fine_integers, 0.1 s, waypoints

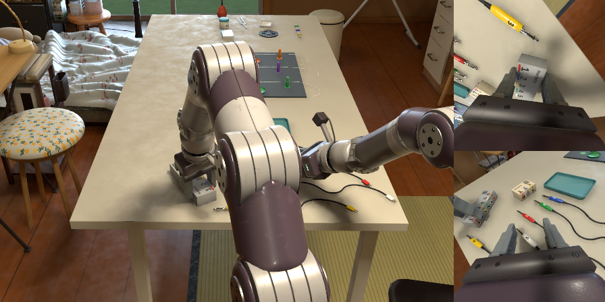R 621 217 821, 48 73 -49, 84 -55 0, 55. L 526 404 791, 29 6 -96, -64 76 -14, 51. Camera -361 181 1500, 82 15 -56, 18 -98 0
62112,21675,82132,-20762,-11267,-12158,5500,52593,40377,79126,-9986,26648,-627,5117

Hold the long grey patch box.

62114,21646,82141,-20695,-11357,-12150,5500,51121,41915,79105,-5901,27881,-1158,4700
